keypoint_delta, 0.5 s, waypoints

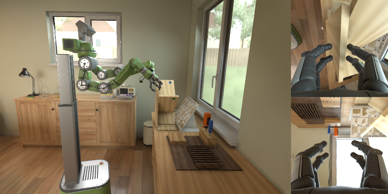R 110 170 1328, 77 64 3, -4 0 100, 62, tips 19 -39 146, 18 39 147, -18 39 147, -18 -39 147. L 114 266 1652, 31 95 0, 95 -31 1, 37, tips 18 26 147, 18 -27 146, -18 -26 147, -18 26 147. Base. Camera 1362, 0 20 98, 100 -1 0

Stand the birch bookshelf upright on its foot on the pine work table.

R500500500500500496500500505i500500500m500500500r500500500 L500461500495501500504498501t500500500i500500500m500500500r500501500 B500500500
